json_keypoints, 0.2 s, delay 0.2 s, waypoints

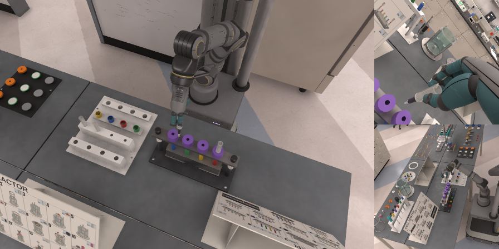R 454 45 322, 0 -1 -100, 100 8 0, 10, tips 14 30 105, 19 53 104, 3 51 103. Base. Camera 830 205 990, -47 -17 -86, -38 93 2
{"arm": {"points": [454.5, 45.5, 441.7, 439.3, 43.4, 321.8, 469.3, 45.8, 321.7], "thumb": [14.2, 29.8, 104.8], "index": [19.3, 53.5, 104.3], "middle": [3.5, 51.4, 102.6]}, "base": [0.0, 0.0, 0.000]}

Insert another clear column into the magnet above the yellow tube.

{"arm": {"points": [446.7, 105.7, 437.5, 436.8, 104.2, 317.5, 456.5, 107.3, 317.5], "thumb": [14.3, 34.7, 103.4], "index": [18.8, 50.0, 103.3], "middle": [3.3, 49.0, 101.5]}, "base": [0.0, 0.5, 0.000]}
